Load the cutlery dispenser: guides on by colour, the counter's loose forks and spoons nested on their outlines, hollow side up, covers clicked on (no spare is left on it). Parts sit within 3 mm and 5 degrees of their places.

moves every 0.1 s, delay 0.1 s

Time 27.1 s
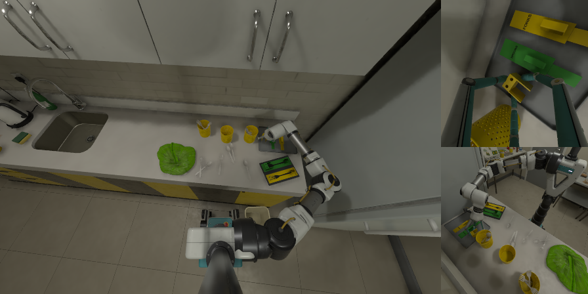C562 R587747407506588547481547414035t500477698i522512699m478512699e625679294

hold
R499497499
R499490499
R499481497501499499500
R499470489501492495500i486495496
R498464479502483488500
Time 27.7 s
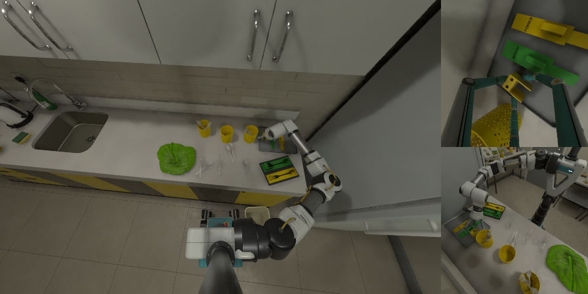C562 R587744407506588547482548414035t500478698i522511699m478512699e625678294

R497466467503472480500
R497474458504465473500
R498483452503461468500
R498488449501460467500t500505499i485496496m514495496
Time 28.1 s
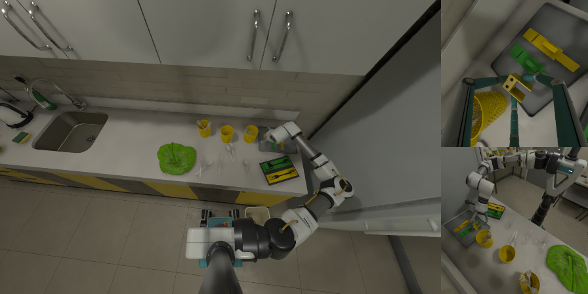C562 R587733396510584553522550417035t500478698i522512699m478512699e631673287

R498490448497459468500
R498492447492459469500
R498493445490459470500m515496496
R498495443488459470500
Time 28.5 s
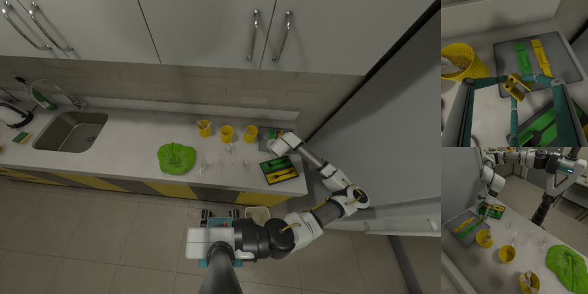C561 R587730382515581557569533436035t500478698i522512699m478512699e637667275

R498495440488458470500
R498496438486458472500
R499498438481458481500
R501499441475460491500
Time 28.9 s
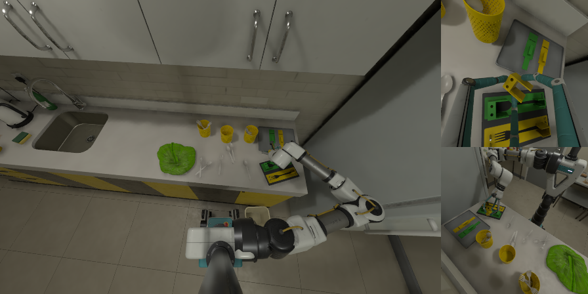C561 R587729359516583553598492482035t500478698i522512699m478512699e641663264

R504500450468464505500
R504501458464470517500
R505502466461478527500
R504504469463485531500t500504499
